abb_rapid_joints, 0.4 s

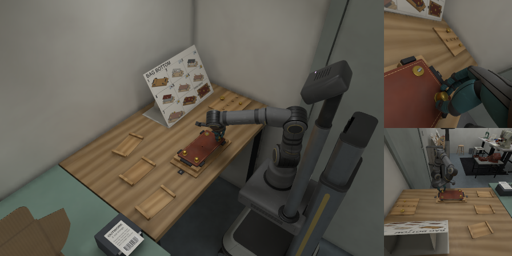R joints 54 -15 82 109 -20 86 111, 358 98 56, -1 0 -100, 16 -99 -1, 20, tips 13 22 104, 21 54 106, 5 55 105. Torso joints 343. Base. Camera -179 1008 1006, 46 -60 -65, -79 -62 1
MoveAbsJ [53.7,-14.7,81.5,108.6,-20.3,85.7,110.5], vmax, fine, tool0;
g_MoveTo 19.9;
Set_thumb [12.6,21.9,104.2];
Set_index [21.1,53.7,105.7];
Set_middle [5.0,55.2,105.2];
Set_torso [342.8];
Set_base [0.0,0.0,0.0];

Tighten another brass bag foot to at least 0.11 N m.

MoveAbsJ [14.0,-29.1,37.5,128.0,-13.9,53.1,58.7], vmax, fine, tool0;
g_MoveTo 19.8;
Set_thumb [12.6,23.2,104.5];
Set_index [20.1,55.6,105.7];
Set_middle [5.0,55.4,105.2];
